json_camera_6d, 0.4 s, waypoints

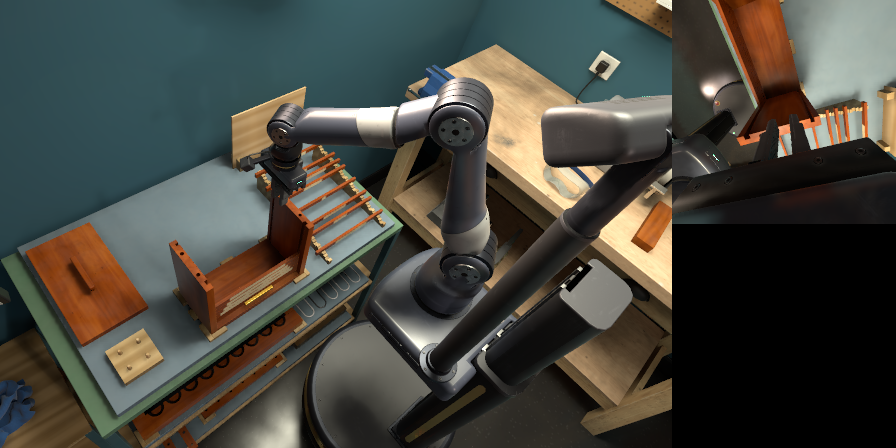R -134 -66 1080, -18 58 79, -66 -67 35, 18. Base. Camera 1146, 17 -58 -79
{"arm": {"position": [-0.134, -0.066, 1.080], "rotation": [-0.734, 0.459, -0.500, -0.656, -0.670, 0.348], "gripper": 0.018}, "base": [0.000, 0.000, 0.000]}

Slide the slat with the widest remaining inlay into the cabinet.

{"arm": {"position": [-0.099, -0.174, 1.173], "rotation": [-0.735, 0.461, -0.497, -0.655, -0.671, 0.347], "gripper": 0.018}, "base": [0.000, 0.000, 0.000]}
